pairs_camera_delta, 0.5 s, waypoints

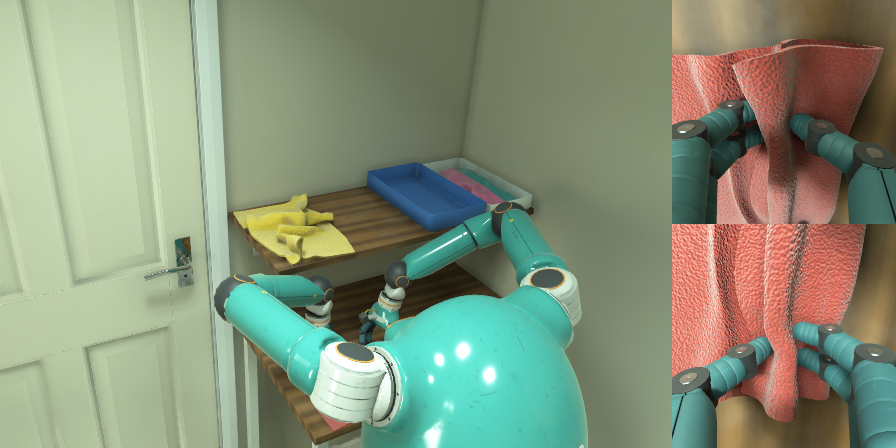R 94 338 1639, -27 90 36, -58 -45 68, 16, tips 0 -18 145, 12 15 146, -12 16 146. L -46 369 1572, -2 91 42, -38 -40 84, 16, tips 0 14 144, 12 -20 146, -12 -19 146. Base. Camera 1069, 4 -89 -46

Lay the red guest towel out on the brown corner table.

R: position x=+0 y=-13 z=-6 rotation rx=+2.0 ry=-0.6 rz=+4.0 grip=+32 thumb thumb_x=+0 thumb_y=-16 thumb_z=+1 index index_x=+0 index_y=+16 index_z=+0 middle middle_x=+0 middle_y=+16 middle_z=+1 | L: position x=-1 y=-14 z=-7 rotation rx=+7.5 ry=-0.3 rz=-0.7 grip=+32 thumb thumb_x=+0 thumb_y=+20 thumb_z=+1 index index_x=+0 index_y=-12 index_z=+0 middle middle_x=+0 middle_y=-12 middle_z=+0
